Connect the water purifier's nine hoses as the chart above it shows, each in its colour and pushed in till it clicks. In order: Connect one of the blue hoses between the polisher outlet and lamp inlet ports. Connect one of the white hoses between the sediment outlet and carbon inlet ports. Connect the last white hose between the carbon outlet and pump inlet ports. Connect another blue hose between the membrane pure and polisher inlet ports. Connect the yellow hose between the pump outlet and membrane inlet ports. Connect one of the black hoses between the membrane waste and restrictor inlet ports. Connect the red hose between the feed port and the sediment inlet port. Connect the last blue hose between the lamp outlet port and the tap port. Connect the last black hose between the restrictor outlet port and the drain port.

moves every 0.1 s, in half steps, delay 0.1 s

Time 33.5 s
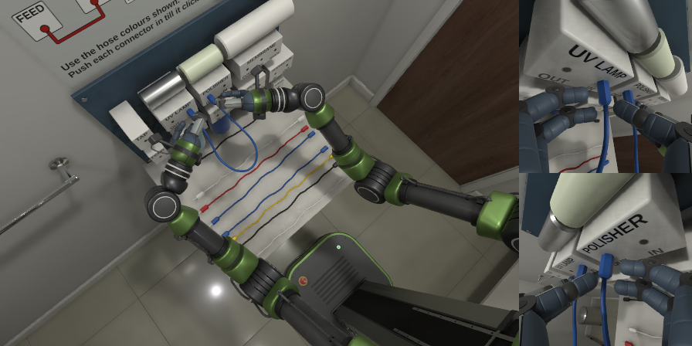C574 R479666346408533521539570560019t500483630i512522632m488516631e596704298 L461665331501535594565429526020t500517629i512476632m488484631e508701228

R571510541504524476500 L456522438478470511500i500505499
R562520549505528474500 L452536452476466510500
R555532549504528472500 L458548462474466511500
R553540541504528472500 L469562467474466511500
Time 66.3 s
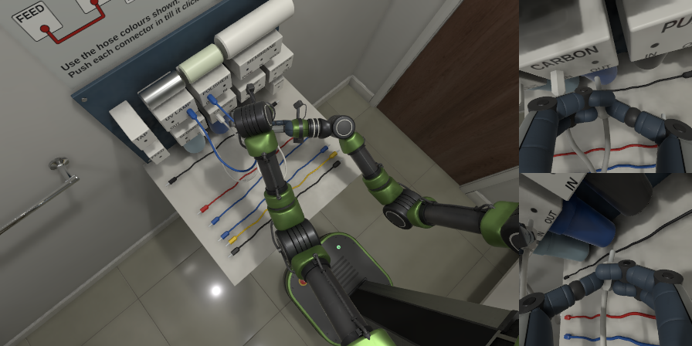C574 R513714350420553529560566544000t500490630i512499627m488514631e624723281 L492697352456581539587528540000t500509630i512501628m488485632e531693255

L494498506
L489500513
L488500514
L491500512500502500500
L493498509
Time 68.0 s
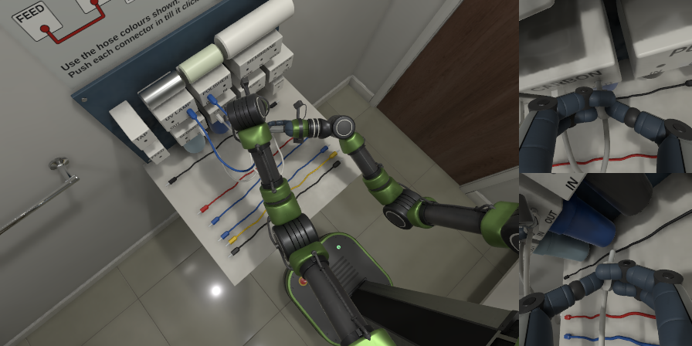C574 R513714350420553529560566544000t500490630i512499627m488514631e624723281 L488698357456581540588528539000t500508629i512501628m488485631e529688258

Lt500487493i500507495
Lt500488493
L500496500503500501500
L499496503508500505500
L496494505510502508500
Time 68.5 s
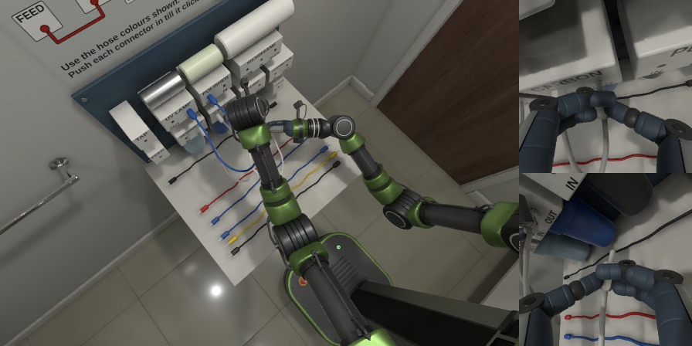C574 R513714350420553529560566544000t500490630i512499627m488514631e624723281 L488698357456581540588528539000t500507628i512502627m488485631e529688258

L493494509513502511500
L492494510513502511500
L492498510513502511500
L492496510513502511500
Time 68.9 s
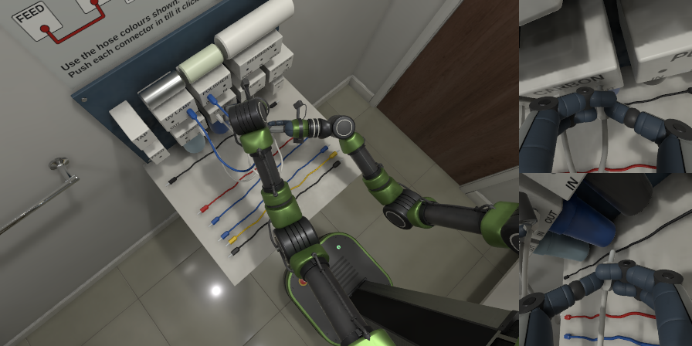C574 R513714350420553529560566544000t500490630i512499627m488514631e624723281 L487698358453576545586530540000t500507628i512502627m488485631e530691256

L489496513513502511500
L488496514513502511500
L486496515t500484487m500519490
L486496515507502508500
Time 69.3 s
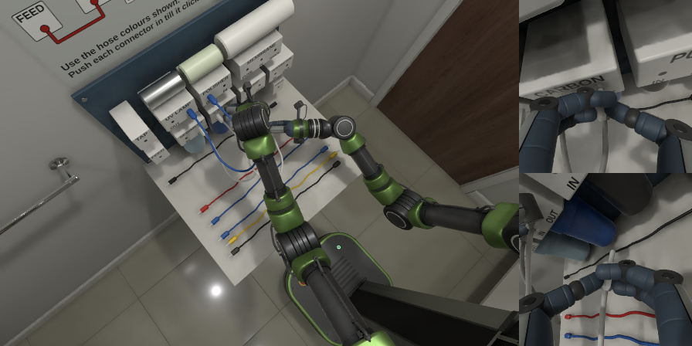C574 R513714350420553529560566544000t500490630i512499627m488514631e624723282 L486697358449570550585532542000t500508628i512502627m488485631e531694254

L486496515505500504500
hold
hold
hold
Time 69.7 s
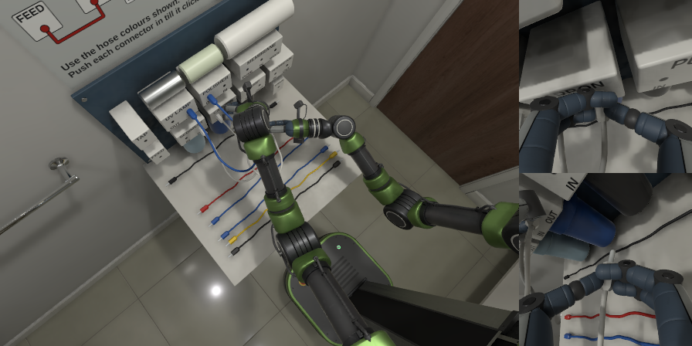C574 R513714350420553529560566544000t500490630i512499627m488514631e624723282 L486697360447567552584533543000t500507627i512503626m488485632e531694254

hold
L491496508t500485490m500518491
L495498503501500502500t500493495i500503498m500509496
L499498498500500500500t500501500i500500501m500501500
L501500497t500502500i500498500m500499500
L502500496t500503500i500497500m500497500
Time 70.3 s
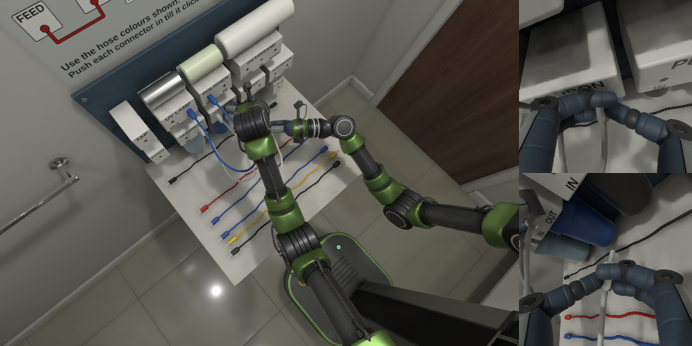C574 R513714350420553529560566544000t500490630i512499627m488514631e624723282 L486697360447567552584533543000t500508627i512502626m488485632e531695254

Lt500503500i500496500m500496500
Lt500505501i500487502m500495499
L502500496t500505502i500482503
Lt500505502i500481504m500501499
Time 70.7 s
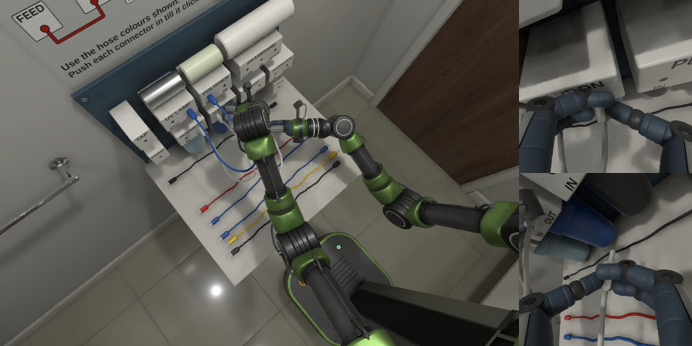C574 R513714351420553529560566544000t500490630i512499627m488514631e624723282 L486697360447568552584533543005t500511627i512498626m488481632e531695253

Lt500503502i500483504m500504500
L501496497i500488504m500505500
L507492491t500501501i500491503
L513486483i500494503
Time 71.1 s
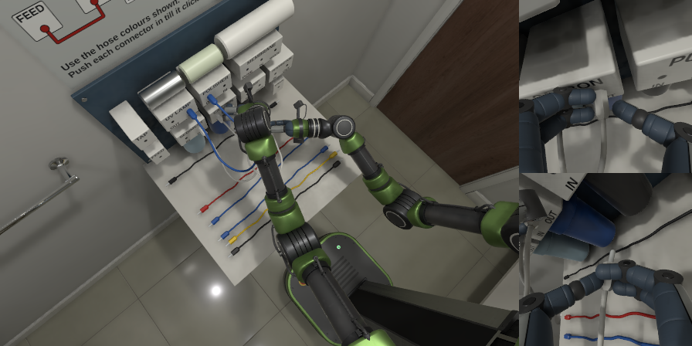C574 R513714350420553529560566544000t500490630i512499627m488514631e624723281 L486698359447567552584533543017t500516629i512481629m488482631e532695253

L525476471i500497502m500502499
R501500502 L535466465502498499500i500506499
R500508519501500497500 L531466474510494494500i500508499
R497520542502500496500 L522472489522488489500i500508499
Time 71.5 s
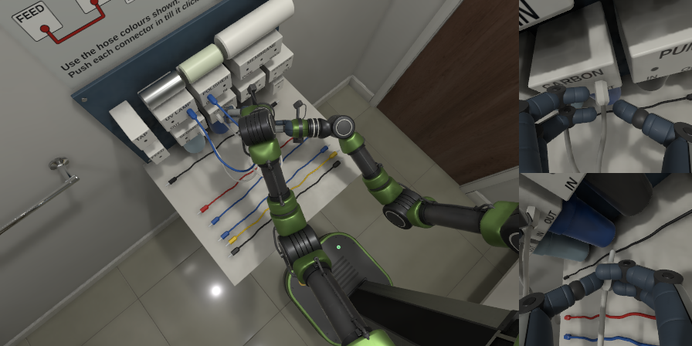C574 R513714351420553529560566544000t500490630i512499627m488514631e624723282 L489695356447567552584533543019t500516629i512475632m488484631e533698252

R494528560505502492500 L509482507531484486500i500505499
R493534570505502492500 L500492516536482486500
R493534574505500490500 L484494516538482486500
R495534578507500489500t500506497m500487492 L469496507539486488500
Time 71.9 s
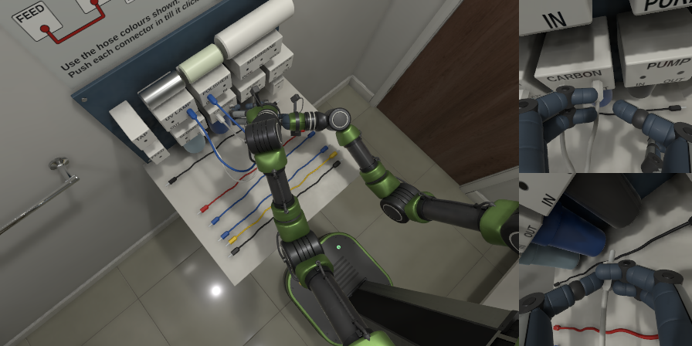C574 R512719359422555530562564545000t500490630i512499627m488514631e621721287 L493690355448563557582521553015t500516629i512484631m488484630e535702248

R495528569510498485500t500507496i500499499 L438494479534492494500
R495522557510498482500t500509495i500498499m500485491 L414496449523498503500
R495510538510496482500t500510493i500497497m500484489 L397496426512502509500
R497502523510496485500t500512492i500495496m500482488 L395496418503506512500
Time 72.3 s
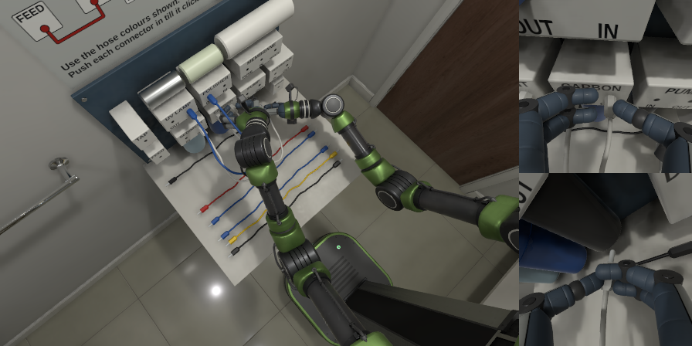C574 R511725372426559532566557548000t500490630i512499627m488514631e616716296 L485690355447554565579503562015t500516629i512484631m488484630e533707241

R499498510508496486500t500511493i500496497 L397496415497508514500
R500496504508496486500t500506498i500499500m500485491 L401494413492510514500
R501492502509496488500t500503500i500501501m500487492 L403494412489510513500
R502492499509496488500 L401494410489510513500
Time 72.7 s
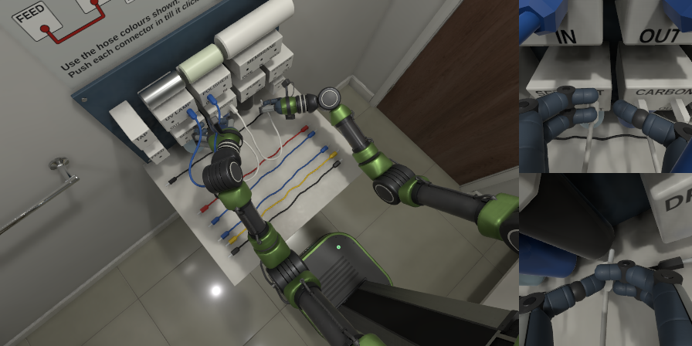C574 R511726377431564534570547553000t500491628i512498626m488514631e614713300 L466689341445548568580508559015t500516629i512484631m488484630e525708234

R501492495508496486500 L401496410489512513500
R505492492509494483500 L405500408491514512500
R513494487511494479500 L411508406491518505500
R524496481511492475500 L428516411494522494500
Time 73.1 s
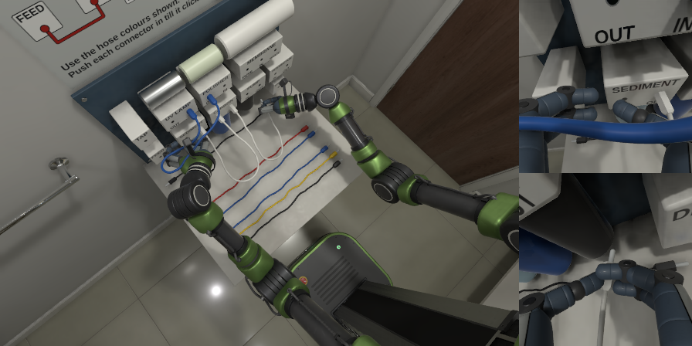C574 R511725377436568536572537558000t500490630i512499627m488514631e612712300 L446688323446548569583520551015t500516629i512484631m488484630e515707228

R534500475511494472500 L468522440498522480500
R539500472510494473500 L513528476500522469500
R539502472509494476500t500505497 L552528509503518463500
R534498470507494477500t500506497i500499499m500486491 L569526526506516459500
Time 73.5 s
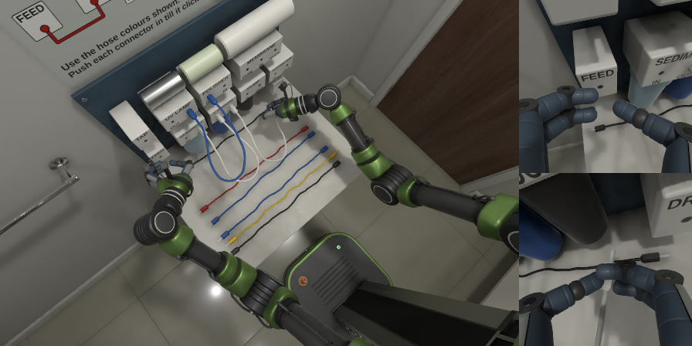C574 R515725373445574538574523563000t500490630i512500627m488514631e612713299 L438692312457552574590516541015t500516629i512484631m488484630e508704222

R523484468509492476500t500505497m500487491 L574520535505516457500
R509466464512490474500 L569512538505518457500
R486440462516484472500 L556498534505520462500
R465420461519480470500t500507497i500498499m500486491 L542486531505520469500
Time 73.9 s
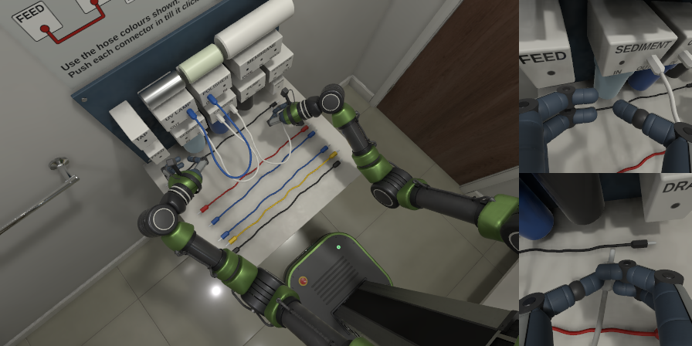C574 R521723367456580541573506568000t500490629i512499627m488514631e611713297 L452697317483558579595488529015t500516629i512484631m488485630e509704223

R449404465521480469500t500509495i500497498m500484490 L525474527504520476500
R440400471522480470500t500511494i500496498m500483489 L514468524503520482500
R441410479519482477500t500509495i500498498m500484489 L508468516503518486500
R447428490515486482500t500508496i500498499m500485490 L505472513503514489500
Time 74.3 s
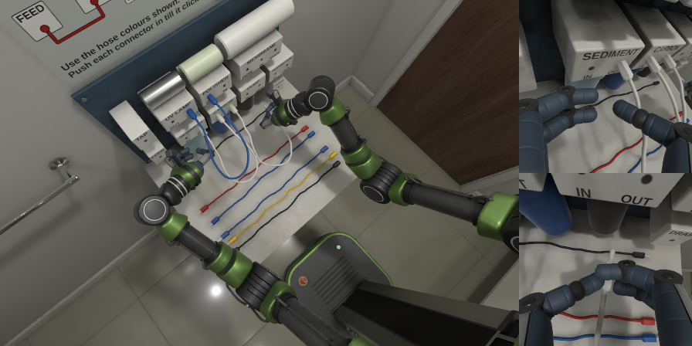C574 R514710362464581546565486575000t500490629i512499627m488514631e599705300 L457694322501558582594473519015t500516629i512484631m488485630e505699227

R459452501509490488500t500504498i500501500m500487491 L504482507501510495500
R470470509506494494500 L505488504
R486486508 L505494501500502500500
hold
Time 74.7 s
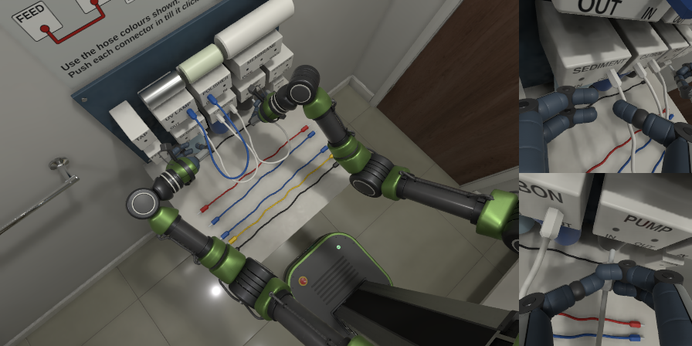C574 R504698361469581550556473578000t500490629i512499627m488514631e589695302 L458690325511556582594467510015t500516629i512484631m488485630e502694230

hold
hold
R502498499 L502498499
hold
R499498503
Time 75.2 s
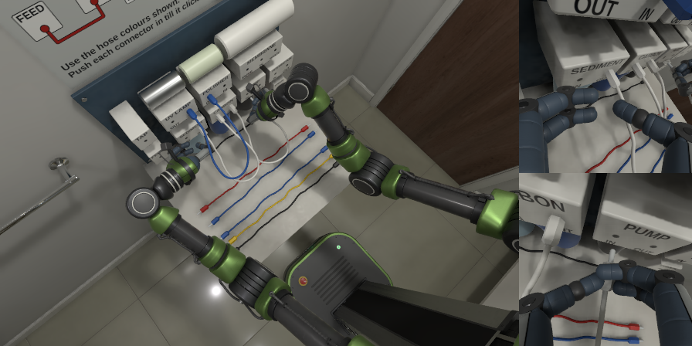C574 R503697362469581550555472578000t500490629i512500627m488514631e588694303 L458690325511556582594467510015t500516629i512484631m488485630e502694230

R495498510
R493498516
R492498514
R493498511
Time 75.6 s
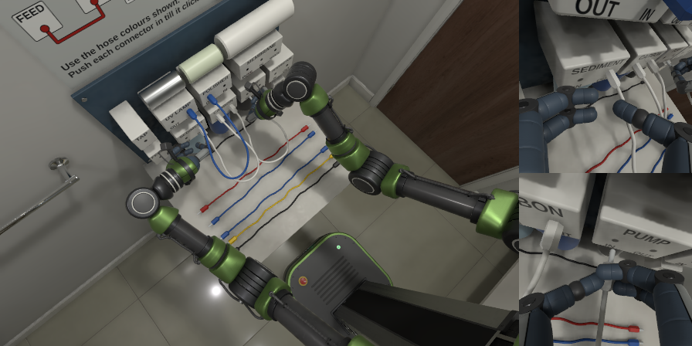C574 R502698363469581550556472578000t500490629i512500627m488514631e587693303 L458690325511556582594467510015t500516629i512484631m488485630e501694230

R495498508
R497498507
R497498507
R497498507
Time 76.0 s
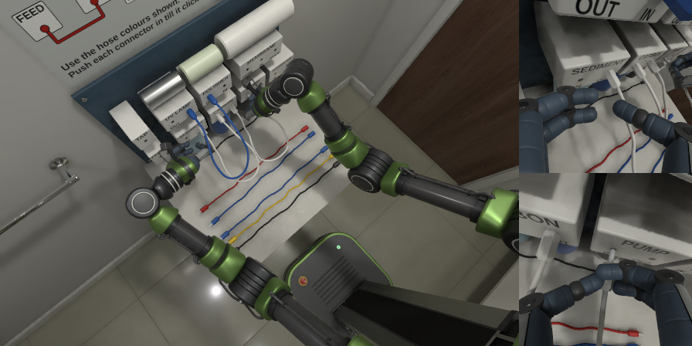C574 R501698365469581550555472579000t500490629i512500627m488514631e587691304 L458690325511556582594467510015t500516629i512484631m488485630e501694230

R497496507
R499498505
Rt500506498i500499500m500486491
Rt500508496i500498498m500485490
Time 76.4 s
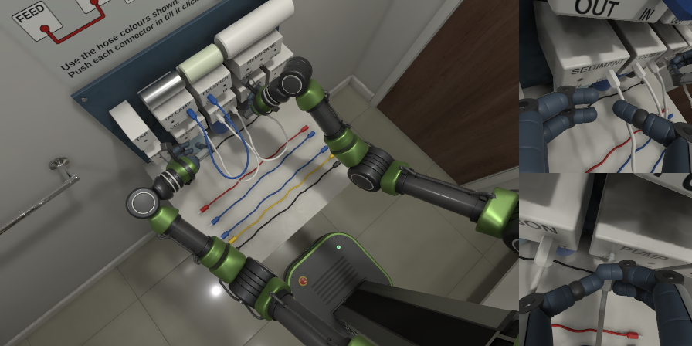C574 R500697366469581550556472578000t500490629i512500627m488514630e586690305 L458690325511556582594467510015t500516629i512484631m488485630e502694230

Rt500510495i500496498m500484489
Rt500512493i500495497m500483488
Rt500513492i500494496m500481487
R499498503503500501500t500514491i500494496m500480486
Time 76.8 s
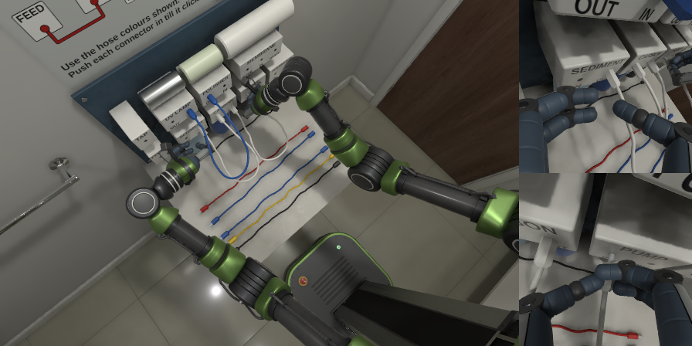C574 R500697366469581550556472578000t500490629i512499627m488514630e586690305 L458690325511556582594467510015t500516629i512484631m488485630e501694230

R498498504505500504500i500494496
R495500508508498505500
R493500509509498507500t500513493
R491500512509498507500
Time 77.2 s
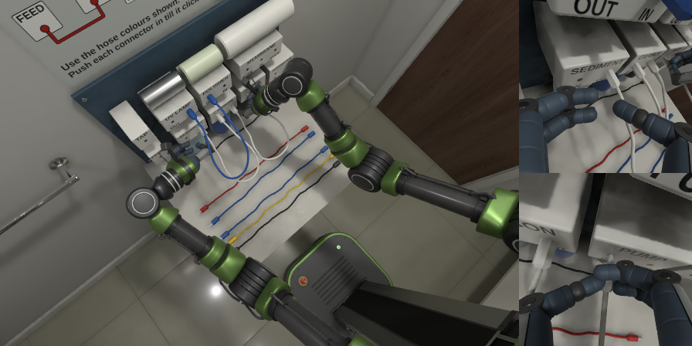C574 R500697367468579552556472578000t500491628i512497626m488514630e586691305 L458690325511556582594467510015t500516629i512484631m488485630e501694230

R493500511507500508500
R493498511510498508500
R489496513511498510500
R489498516510498508500
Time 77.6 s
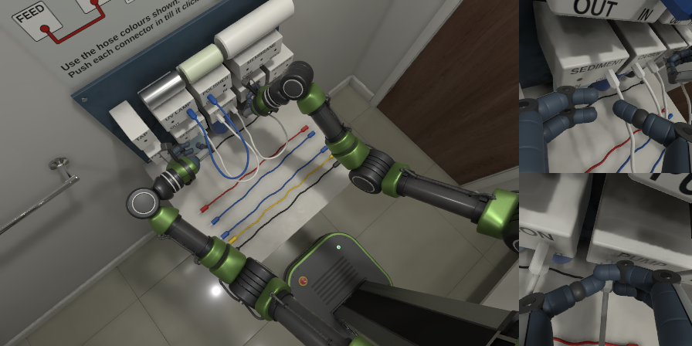C574 R499698368465575555557470577000t500491628i512497626m488514630e588693304 L459690325511556582594467510015t500516629i512484631m488485630e501694230

R487498517509498507500t500516488m500482491
R487498517
hold
R494496513502500503500
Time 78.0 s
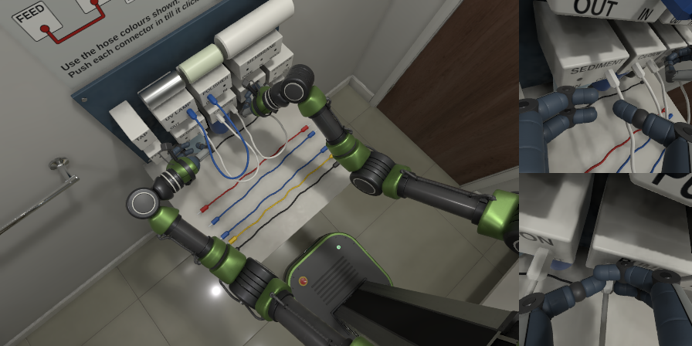C574 R498698369462572558557469576000t500492627i512497626m488514631e588694303 L458690325511556582594467510015t500516629i512484631m488485630e501694230

hold
hold
R497498507500500500500t500512492i500496497m500486493
R500498500t500504498i500499499m500495498
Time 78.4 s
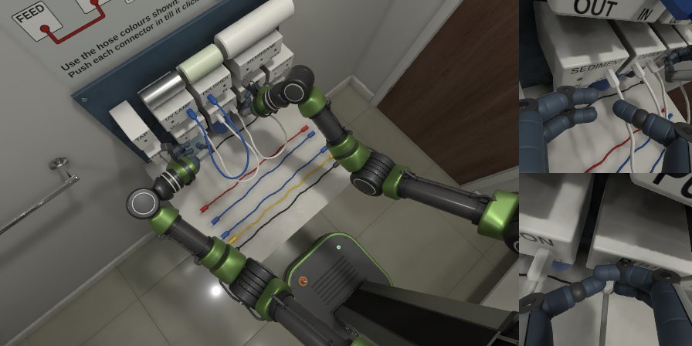C574 R498698369461571559557469576000t500492627i512497626m488515631e588694303 L458690325511556582594467510015t500516629i512484631m488485630e501694230

R502500499t500499500i500501500m500501500
R503500498t500498500i500502500m500502500
R503500498t500496500i500503500m500503500
Rt500496500i500504500m500504500
